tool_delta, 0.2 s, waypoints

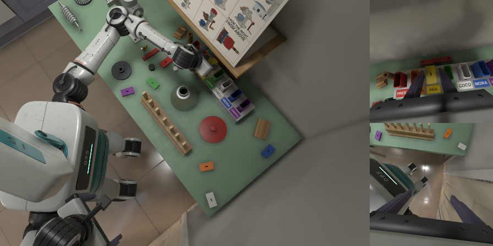R -232 735 -105, 0 100 0, 59 0 -80, 128. L 114 952 493, 46 82 35, 61 0 -79, 46. Camera 1063, 0 97 23, 100 0 0

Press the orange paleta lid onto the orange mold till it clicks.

R500500500500500500500 L506508480499500501500
